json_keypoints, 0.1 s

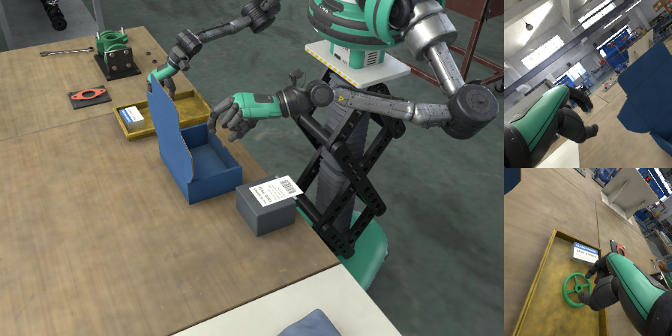R 500 -293 56, 0 0 -100, 93 -36 0, 17, tips 15 25 124, 16 69 125, 6 44 74, -10 40 66, -21 39 60. L 525 251 282, 57 -21 -79, -74 27 -61, 34, tips 15 -23 124, 24 -71 125, 7 -71 125, -10 -40 66, -21 -40 60. Base. Camera 884 1063 893, -36 -69 -63, -89 46 0
{"right": {"points": [500.1, -293.5, 176.0, 482.8, -286.7, 56.0, 517.2, -299.8, 56.0], "thumb": [14.9, 24.7, 124.2], "index": [15.5, 69.1, 125.4], "middle": [6.5, 44.0, 74.0], "ring": [-9.8, 40.3, 66.0], "little": [-21.4, 38.7, 59.6]}, "left": {"points": [456.7, 276.6, 376.8, 505.6, 258.6, 265.4, 545.4, 243.9, 298.2], "thumb": [15.0, -22.8, 124.4], "index": [23.6, -71.5, 125.5], "middle": [6.5, -71.4, 125.3], "ring": [-9.7, -40.4, 66.2], "little": [-21.1, -39.6, 59.6]}, "base": [0.0, 0.0, 0.000]}

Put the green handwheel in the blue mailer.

{"right": {"points": [499.0, -299.6, 157.7, 481.5, -292.8, 37.7, 516.7, -306.3, 37.7], "thumb": [15.0, 24.0, 124.2], "index": [15.4, 69.7, 125.4], "middle": [6.5, 43.9, 74.1], "ring": [-10.0, 40.5, 65.7], "little": [-21.1, 38.7, 59.7]}, "left": {"points": [456.8, 276.7, 376.9, 505.6, 258.5, 265.5, 545.4, 243.8, 298.2], "thumb": [15.1, -22.5, 124.4], "index": [23.9, -70.7, 125.7], "middle": [6.6, -71.0, 125.4], "ring": [-9.7, -40.6, 66.2], "little": [-20.9, -39.6, 59.7]}, "base": [0.0, -0.1, 0.000]}
